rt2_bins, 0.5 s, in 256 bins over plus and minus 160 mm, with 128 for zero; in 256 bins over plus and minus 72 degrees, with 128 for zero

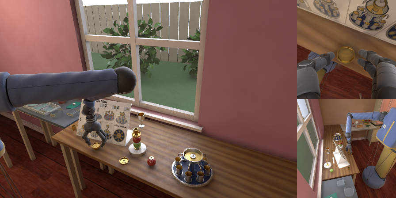R 631 -175 54, 0 -1 -100, 45 -89 1, 70, tips 0 -47 177, 15 46 178, -15 46 178. Base. Camera -63 -1069 898, 75 49 -44, 53 -85 -4

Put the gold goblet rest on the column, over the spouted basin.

0 128 128 118 128 128 128 137 128 128 128 128 128 128 128 128 128 128 128 128
